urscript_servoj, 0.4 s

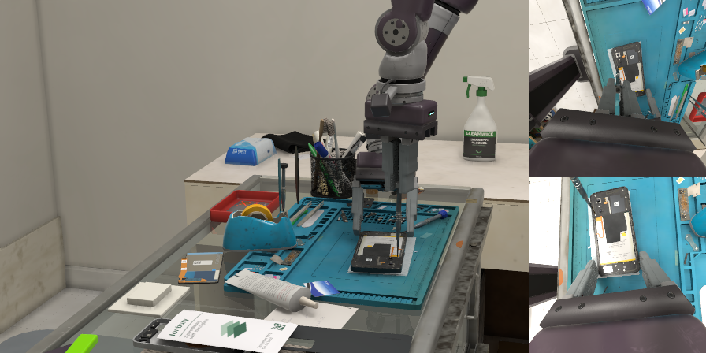R joints -20 31 78 42 65 40 47, 401 77 26, -8 59 -80, 99 14 0, 74. L joints -3 18 29 117 0 15 -105, 357 175 130, 1 0 -100, 95 -30 1, 14. Torso joints 900. Base. Camera 121 1414 486, 33 -91 -26, -94 -33 -3
servoj([-0.3564, 0.5414, 1.3554, 0.7409, 1.1364, 0.7013, 0.8130]) # right
rq_move(53) # right
servoj([-0.0487, 0.3156, 0.5116, 2.0487, -0.0022, 0.2565, -1.8271]) # left
rq_move(218) # left
set_torso([0.900])
set_base([0.000, 0.000, 0.0000])

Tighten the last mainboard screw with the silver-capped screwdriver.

servoj([-0.3561, 0.5423, 1.3529, 0.7420, 1.1337, 0.7024, 0.8166]) # right
rq_move(71) # right
servoj([-0.0433, 0.3142, 0.5199, 2.0493, 0.0043, 0.2478, -2.6837]) # left
rq_move(255) # left
